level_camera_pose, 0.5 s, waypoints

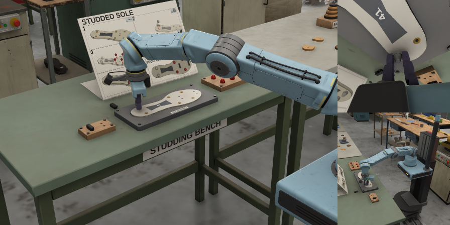R -120 688 1433, 0 100 0, 18 0 -98, 16. Base. Camera 1608, -1 45 89, 100 3 0
R470672608500600500518500402016 B500500500

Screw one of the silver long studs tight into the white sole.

R470672608500600500517500401026
